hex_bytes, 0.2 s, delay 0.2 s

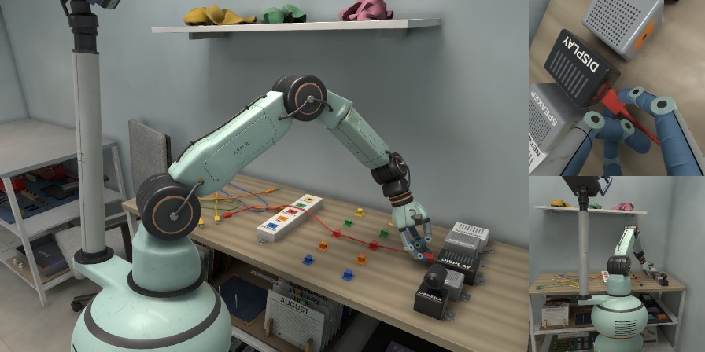R 416 592 866, 36 85 -37, -76 50 42, 24, tips 0 28 103, 17 0 146, -14 -3 143. Base. Camera 622, -1 37 93, 100 3 0

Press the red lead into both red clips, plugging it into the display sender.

8077FF805800800800EFB800800800800800800800800800800800800
